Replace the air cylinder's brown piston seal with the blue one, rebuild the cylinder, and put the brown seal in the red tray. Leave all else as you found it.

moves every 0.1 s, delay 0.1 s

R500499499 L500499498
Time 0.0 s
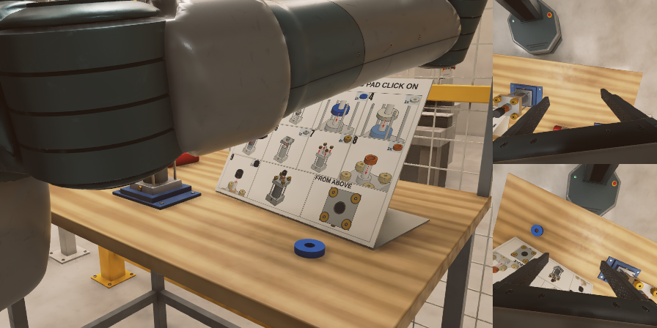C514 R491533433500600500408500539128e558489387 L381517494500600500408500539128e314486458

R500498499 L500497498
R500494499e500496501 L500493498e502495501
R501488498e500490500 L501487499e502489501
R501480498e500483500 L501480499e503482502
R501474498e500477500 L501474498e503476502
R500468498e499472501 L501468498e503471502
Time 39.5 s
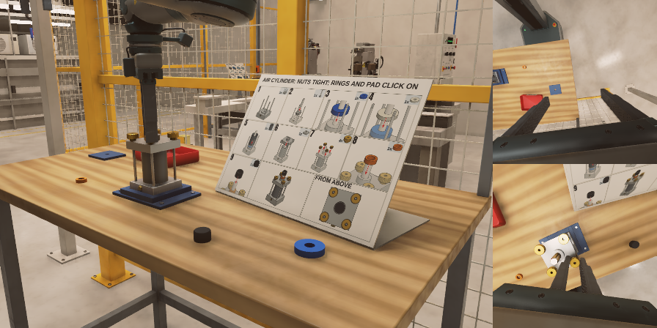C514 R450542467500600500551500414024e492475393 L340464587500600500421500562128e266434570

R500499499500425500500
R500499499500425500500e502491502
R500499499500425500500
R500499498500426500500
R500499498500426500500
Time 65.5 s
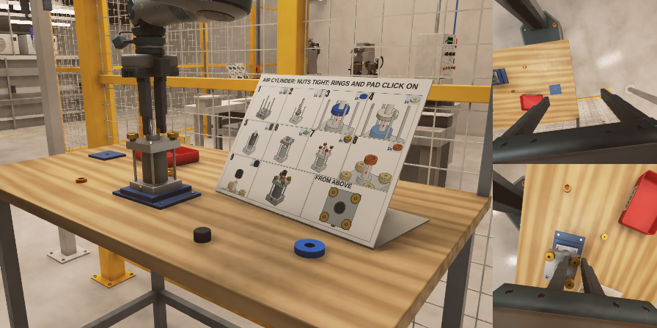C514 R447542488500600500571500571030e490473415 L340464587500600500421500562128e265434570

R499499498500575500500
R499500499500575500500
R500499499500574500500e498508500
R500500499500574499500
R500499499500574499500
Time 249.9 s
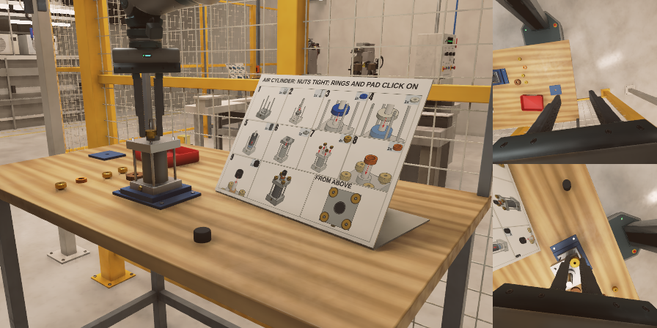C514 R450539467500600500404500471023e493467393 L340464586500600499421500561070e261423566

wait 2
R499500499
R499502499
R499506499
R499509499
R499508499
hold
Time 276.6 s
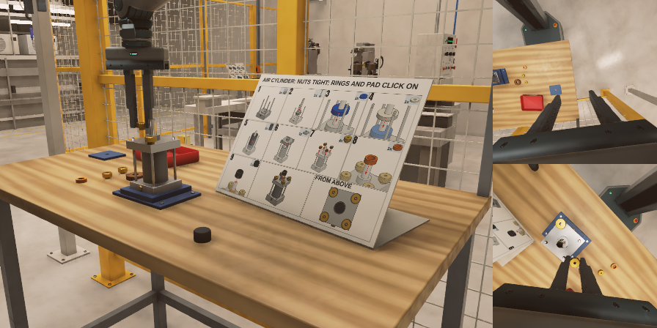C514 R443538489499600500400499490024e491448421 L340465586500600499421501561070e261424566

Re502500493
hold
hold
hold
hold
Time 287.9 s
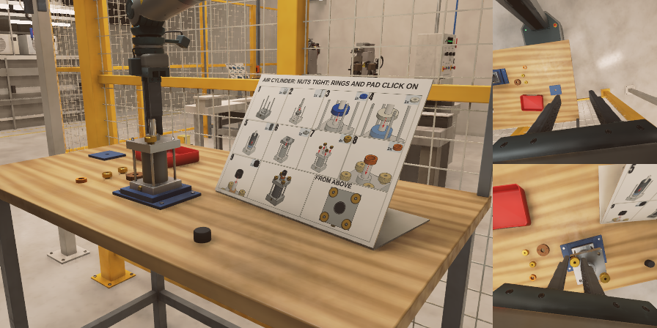C514 R447542488500600500564500423030e491458418 L340464586500600499421501561070e261423566

R500499499500425500500
R499499499500425501500e500494502
R500499499500425501500
R500499499500426500500
R500499499500426500500
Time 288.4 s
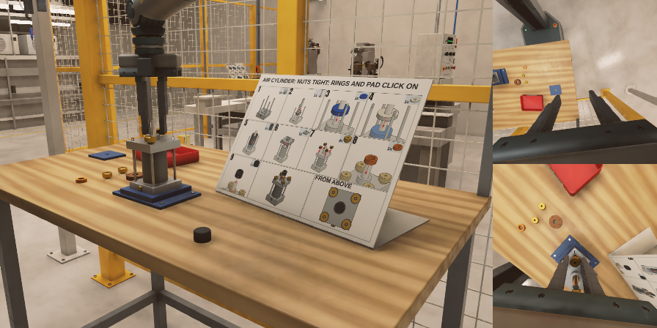C514 R447542488500600500599500512030e491456418 L340465586500600499421501561070e261424566

R499499499500426500500e499493505
R499499499500425500500
R499499499500425500500
R500499499500425500500
R500499498500426500500e499495503
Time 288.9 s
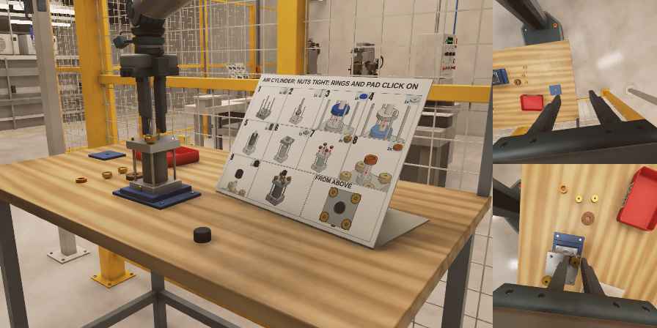C514 R447541488500600500543500590030e491454419 L340464586500600499421501561070e261424566

R500499498500426500500
R500499499500426500500
R500500499500426500500
R500500499500425500500e499495503
R500500499500425500500
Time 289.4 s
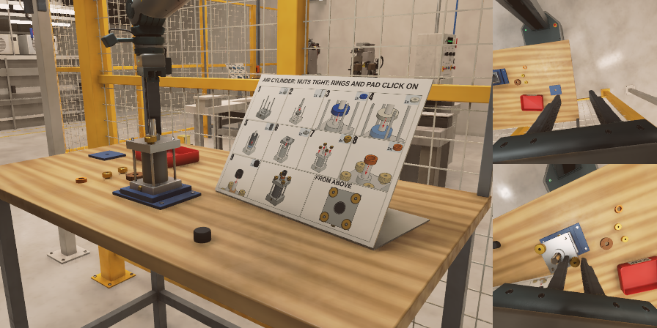C514 R447541488500600500448500585030e491452419 L340464586500600499421501561070e261423566

R500499499500425500500
R500498499500426500500
R500499499500426500500e499495503
R500499498500429500500
R499499498500448500500
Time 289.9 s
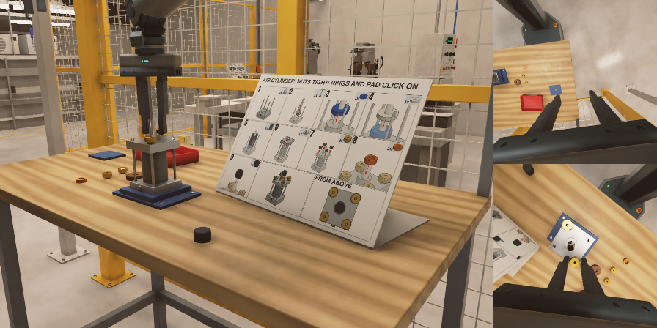C514 R447541488500600500400500502030e491450419 L340464586500600499421501561070e261424566

R499499499500469500500
hold
hold
hold
hold
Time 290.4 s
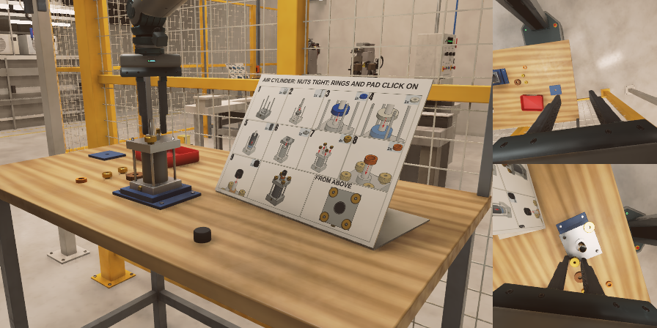C514 R447542488500600500406500466030e491450420 L340464586500600499421501561070e261424566

R500499498500523500470
R500499498500545500500e500501501
R500499498500564500500
R500499498500571500500
R500499498500574500500
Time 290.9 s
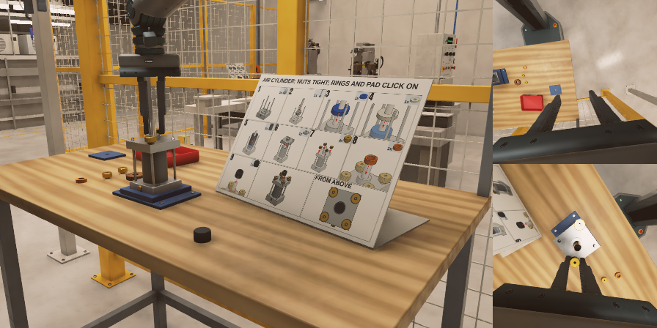C514 R447542489500600500400500509023e491450419 L340464586500600499421501561070e261423566

R500499498500574500500e499504501
R500499498500574500500
R500499498500574500500
R500499498500575500500
R499499498500575500500e500505502
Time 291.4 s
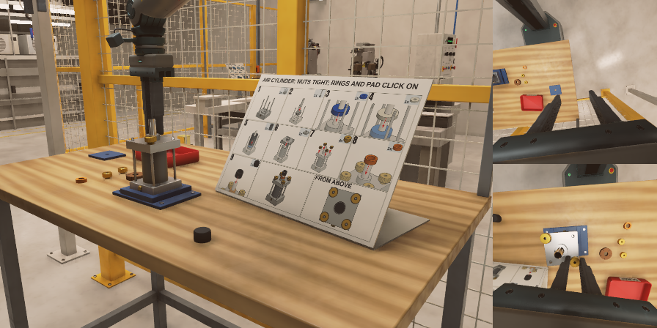C514 R447542489500600500454500589023e491453419 L340465586500600499421501561070e261423566

R499499498500575500500
R499499499500574500500
R499499499500574500500
R499499499500574500500e500504501
R500499499500575500500
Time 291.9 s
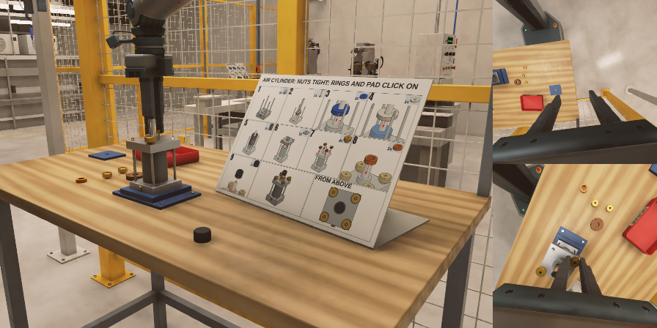C514 R447542488500600500550500587023e491455418 L340464586500600499421501561070e261423566

R500499499500575500500
R500499499500575500500
R500499499500574500500e500506500
R500499499500574500500
R500499499500574500500
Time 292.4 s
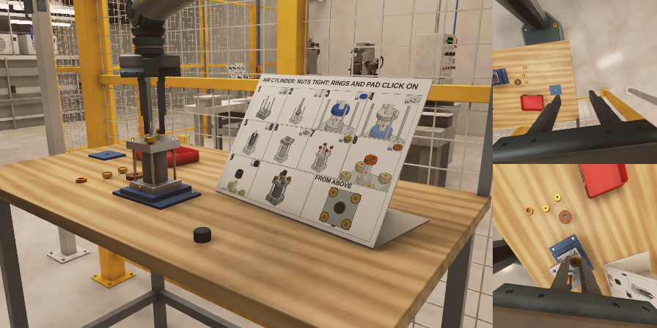C514 R447542488500600500600500505023e491457418 L340464586500600499421501561070e261423566

R500499499500575500500e500505500
R500499499500575500500
R500499499500575500500
R500499499500574500500e500507499
R500499499500574500500
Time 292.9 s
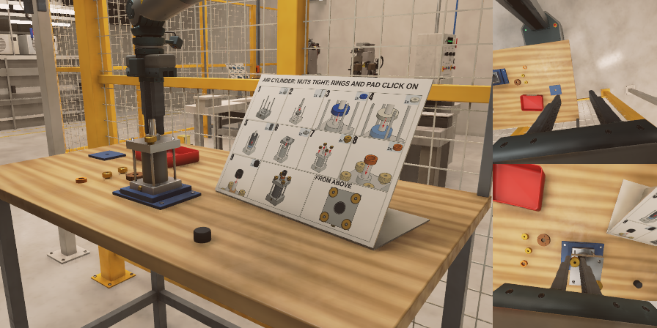C514 R447542488500600500558500419023e491459417 L340464586500600499421501561070e261423566

R500499499500574500500e500506499
R500499499500575500500
R500499499500568500514
R500499498500531500507e500502500
R500499498500487500500
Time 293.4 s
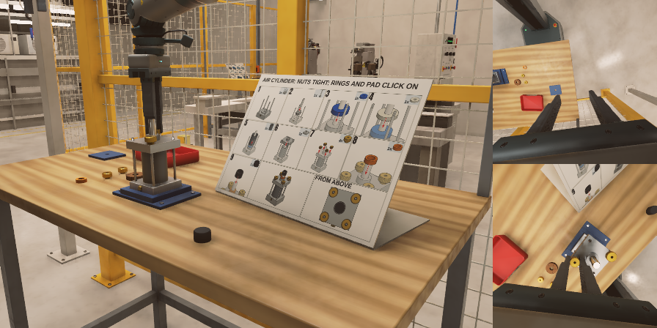C514 R447542489500600500466500406036e491462417 L340464586500600499421501561070e261423566

R499500498500451500500
R499499499500434500500e500494503
R499500499500429500500
R500499499500427500500e500492503
R500499499500426500500
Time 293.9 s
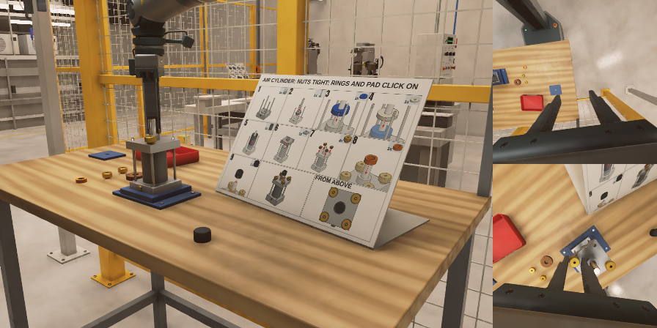C514 R447542488500600500528500404030e491460417 L340464586500600499421501561070e261423566

R500499499500426500500
R499499499500426500500e500493503
R499499499500426500500
R500499499500426501500
R500499499500426501500e500495501
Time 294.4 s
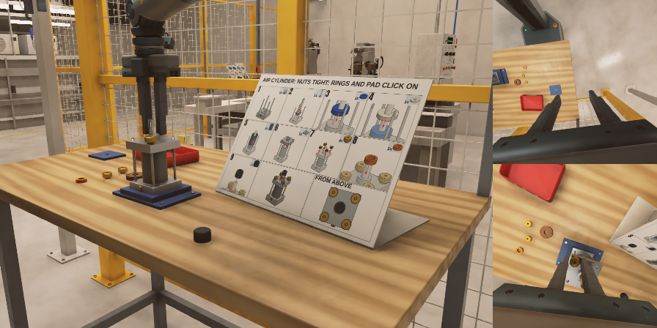C514 R447542488500600500596499471030e491457418 L340465586500600499421501561070e261424566

R500499499500427501500
R500499498500427500500
R499500498500426500500e500495502
R499500499500426500500
R500499499500426500500e500492503
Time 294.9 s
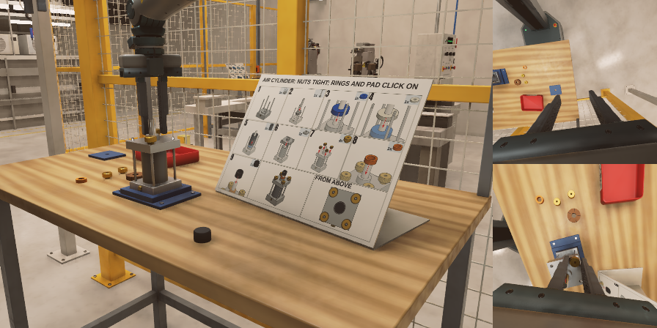C514 R447542488500600500577500564030e491455419 L340464586500600499421501561070e261423566

R500499499500426501500
R500499499500426501500
R500499499500426500500e500496502
R500499499500427500500
R500499499500427500500e499492504
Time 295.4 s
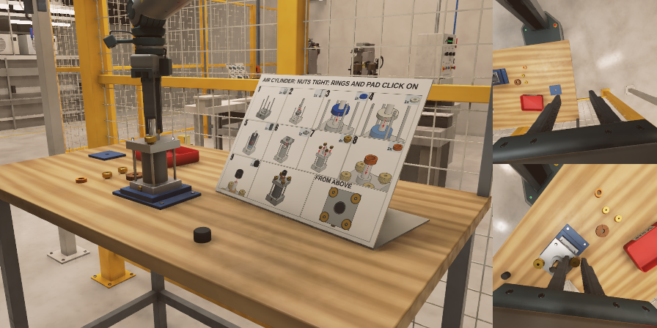C514 R447542488500600500478500598030e491453419 L340464586500600499421501561070e261423566

R499499499500426500500
R500499499500426500500
R500499499500426500500
R500499498500426500500
R500499498500426500500e499494503
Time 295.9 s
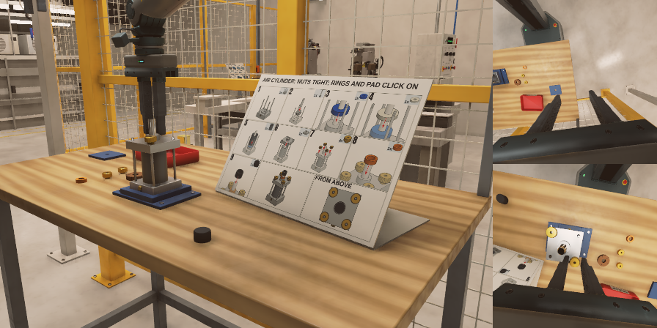C514 R447542489500600500406500535030e491451419 L340464586500600499421501561070e261423566

R500499498500430500500
R500499499500448500500
hold
hold
hold
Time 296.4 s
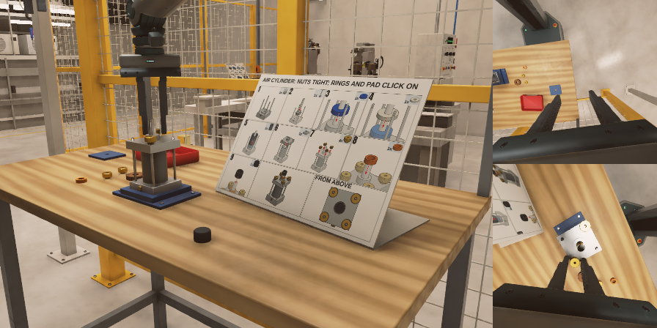C514 R447542488500600500404500472030e491449420 L340464586500600499421501561070e261423566

hold
hold
R499499499500522500470
R499500499500544500500
R500500499500563500500e500503501
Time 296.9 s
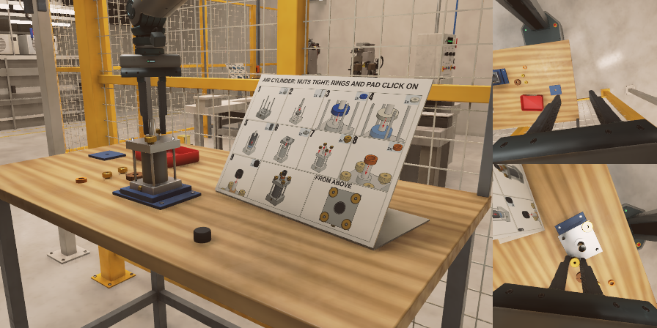C514 R447542488500600500402500480024e491450420 L340464586500600499421501561070e261423566

R500500499500570500500
R500500499500573500500
R500500499500574500500
R500500499500574499500
R500500498500574499500e500506501
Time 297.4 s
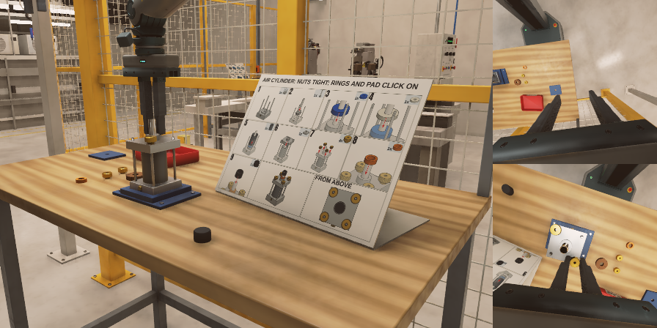C514 R447542488500600500426500567024e491452419 L340464586500600499421501561070e261423566

R500500498500574499500
R500500498500574500500
R500500498500573500500e499505502
R500500498500573500500
R500500498500574500500
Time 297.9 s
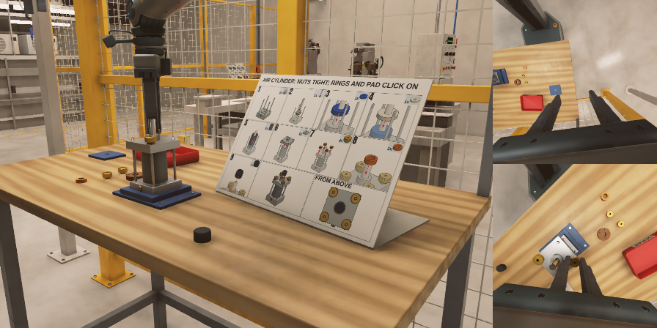C514 R447542489500600500515500599024e491454418 L340465586500600499421501561070e261423566

R500500498500574500500e500506500
R500500498500574500500
R500500498500574500500
R500500498500574500500e499505502
R500500498500574500500
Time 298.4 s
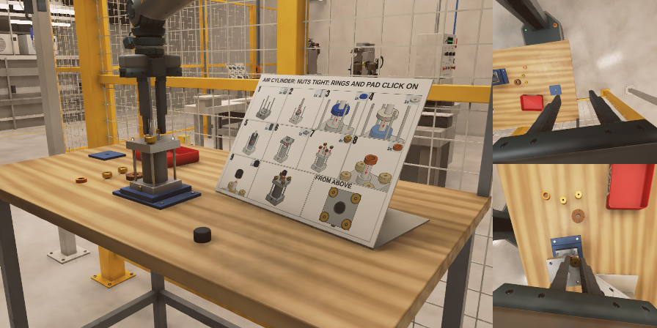C514 R447542489500600500591500542024e491456418 L340464586500600499421501561070e261423566

R500500498500574500500
R499500498500574500500e500506500
R499500498500574500500
R500500499500574500500
R500500499500575500500e499505502
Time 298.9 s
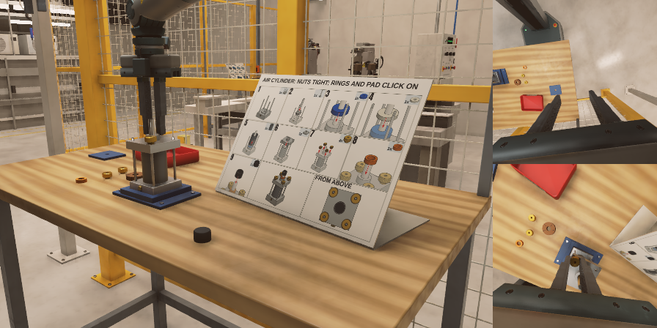C514 R447542488500600500585500447023e491458417 L340464586500600499421501561070e261423566

R500500499500575500500
R500500499500576500500
R500500499500576500500
R500500499500575500500e499508501
R500500498500571500500
